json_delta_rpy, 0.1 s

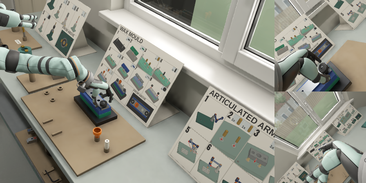R 352 100 502, 20 96 -17, 88 -26 -40, 81, tips 13 -10 103, 18 89 104, 3 90 105. L 616 159 95, 11 -13 -99, -97 -22 -8, 30, tips 13 -10 104, 12 -68 105, 5 -37 62. Camera 419 -736 827, 28 76 -59, 95 -29 9

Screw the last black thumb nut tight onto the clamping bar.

{"left": {"rotation": {"roll": -1.8, "pitch": -1.4, "yaw": 3.1}}}
